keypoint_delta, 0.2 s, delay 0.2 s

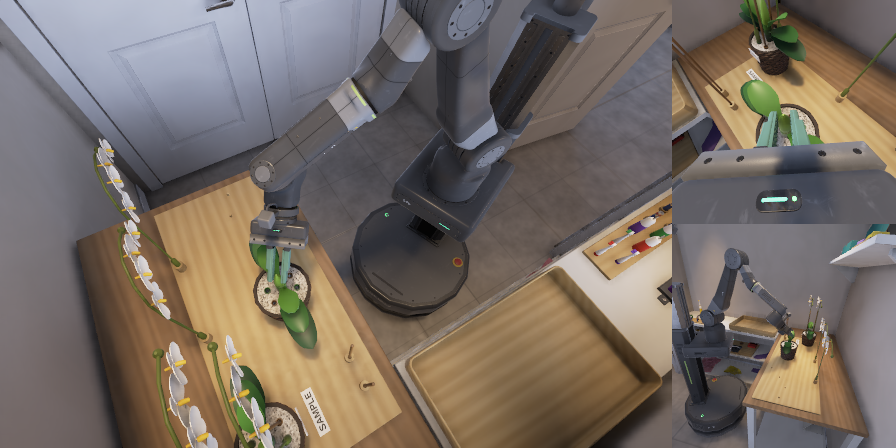R -107 667 216, -9 67 -74, -99 0 12, 17. Base. Camera 874, 2 89 45, 100 -2 0

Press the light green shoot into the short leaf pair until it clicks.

R501517500484501503517501499 B500500500
